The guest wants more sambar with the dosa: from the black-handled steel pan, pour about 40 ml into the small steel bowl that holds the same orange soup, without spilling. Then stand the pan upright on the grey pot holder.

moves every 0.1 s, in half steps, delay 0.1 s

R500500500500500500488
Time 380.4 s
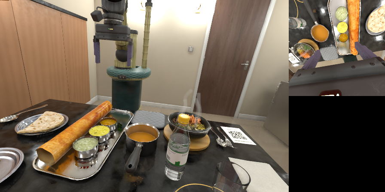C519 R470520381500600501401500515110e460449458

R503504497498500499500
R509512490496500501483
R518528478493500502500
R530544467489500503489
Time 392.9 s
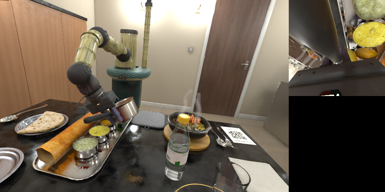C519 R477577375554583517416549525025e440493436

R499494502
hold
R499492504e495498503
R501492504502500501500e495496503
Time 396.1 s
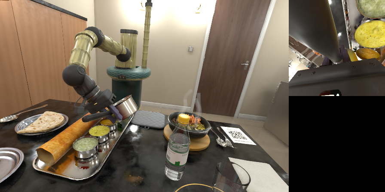C519 R477575376563576514423559523025e433494437

R498492501502498494500
R498494501501500496500
R499494502501502496500
R499494502502500494500
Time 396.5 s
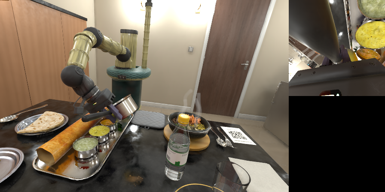C519 R477575376565575514425562522025e432494438

R499494504502500494500
hold
R499494502501500496500
hold
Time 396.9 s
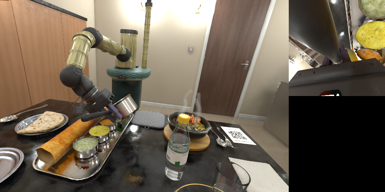C519 R477574376568573513427564522025e430495438

R499496502503500497500
hold
hold
hold
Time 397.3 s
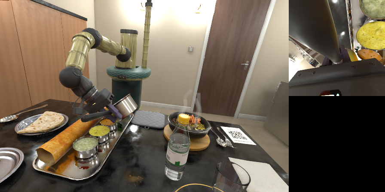C519 R477574376569571513428566521025e430495438

hold
hold
hold
hold
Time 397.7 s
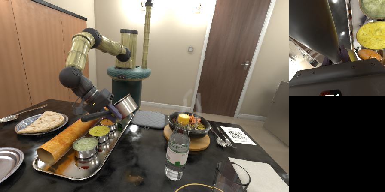C519 R477574376569571513428566522025e430495438

hold
hold
hold
hold
